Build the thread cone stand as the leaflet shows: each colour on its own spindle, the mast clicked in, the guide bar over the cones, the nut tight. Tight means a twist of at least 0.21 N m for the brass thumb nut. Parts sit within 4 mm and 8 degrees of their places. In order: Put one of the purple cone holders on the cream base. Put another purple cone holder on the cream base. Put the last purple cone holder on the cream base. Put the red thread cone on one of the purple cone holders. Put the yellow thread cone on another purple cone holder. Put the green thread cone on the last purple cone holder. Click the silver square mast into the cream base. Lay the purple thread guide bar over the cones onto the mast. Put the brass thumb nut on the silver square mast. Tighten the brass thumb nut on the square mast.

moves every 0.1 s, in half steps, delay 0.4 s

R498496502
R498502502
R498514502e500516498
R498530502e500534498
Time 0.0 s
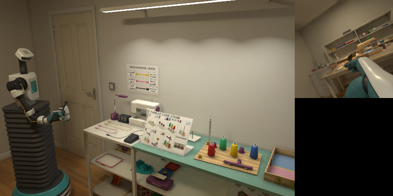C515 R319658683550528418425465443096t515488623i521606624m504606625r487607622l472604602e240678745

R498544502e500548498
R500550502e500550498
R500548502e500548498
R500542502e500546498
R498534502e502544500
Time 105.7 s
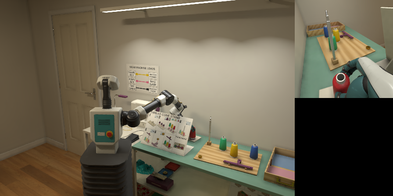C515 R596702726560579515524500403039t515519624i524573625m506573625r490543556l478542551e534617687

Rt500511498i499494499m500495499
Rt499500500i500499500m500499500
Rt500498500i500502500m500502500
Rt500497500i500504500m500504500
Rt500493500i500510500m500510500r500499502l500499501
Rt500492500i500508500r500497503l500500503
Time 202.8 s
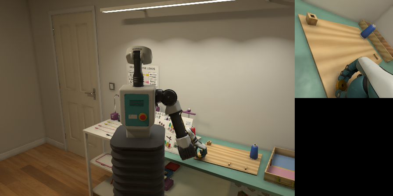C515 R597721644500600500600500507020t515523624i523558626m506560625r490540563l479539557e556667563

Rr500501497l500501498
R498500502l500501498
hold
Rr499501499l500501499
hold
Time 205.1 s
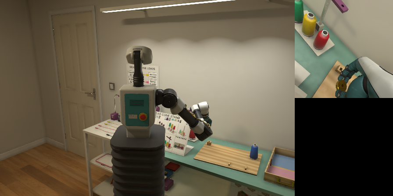C515 R614684686495597477544523587020t515523624i524557626m506559625r490543556l478542551e589649599

R568414503522466506500
R552432496519474503500
R536450495514482501500
R518474497508492500500
hold
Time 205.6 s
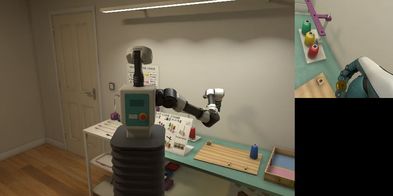C515 R634658694497599486507514599020t515523624i524557626m506559625r490543556l478542551e601630609

hold
hold
hold
hold
R495496497
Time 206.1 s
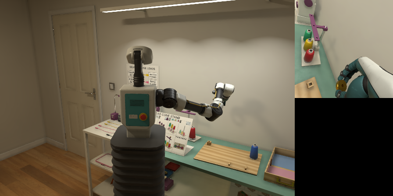C515 R642648695496600496493504600020t515523624i524557626m506559625r490543556l478542551e604622610

R495494495t500519495
R495494493
hold
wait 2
B500500502
B500500512
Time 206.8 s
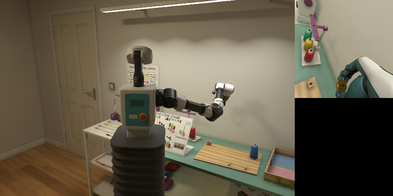C515 R642648694496600496493504600020t514523624i524556626m506559625r490543556l478542551e605622609

B500500527
B499501541
B499501553
B499501563
B499501569
B499501570
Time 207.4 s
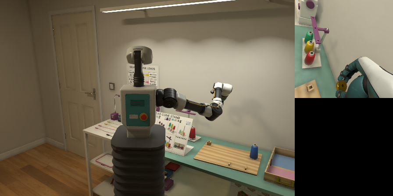C515 R638648700496600496489504599020t514523624i524556626m506559625r490543556l478542551e604621613

B499501568
B499501564
B499501554
B500501541
B500501528
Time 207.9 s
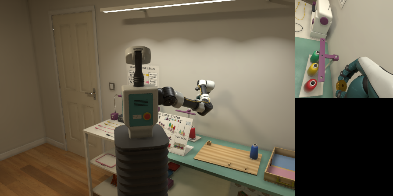C515 R607648732498600495466504594020t514523624i524556626m506559625r490543556l478542551e594622640

Rt502519496m500490496 B500500512
hold
hold
hold
hold
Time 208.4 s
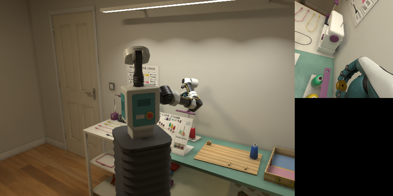C515 R578648752499600495450504586020t514523624i524556626m506559625r490543556l478542551e583622659

hold
R515504500502498501500
R533512501504498499500
R551518502505496497500
R558522502505496497500
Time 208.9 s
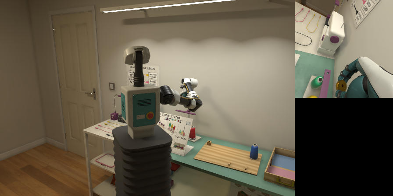C515 R578648752499600495449504586020t514523625i524556626m507559626r490543556l478542551e583621659

R550520500506496500500t503520495
R536514498
R519506497503498497500
hold
hold
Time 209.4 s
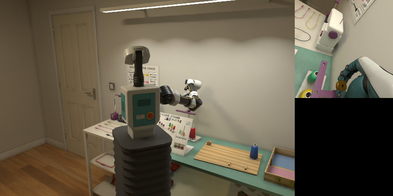C515 R588652753499600498447502585020t514523625i524556626m507559626r490543556l478542551e583620660

R497494495
hold
R495498495
R490504493
R487510494
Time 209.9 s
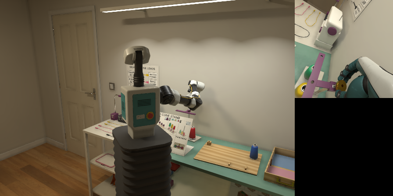C515 R593654754500600500446500584020t515523625i524556626m507559625r490543556l478542551e583619660

R491512495
R495510496
hold
hold
hold
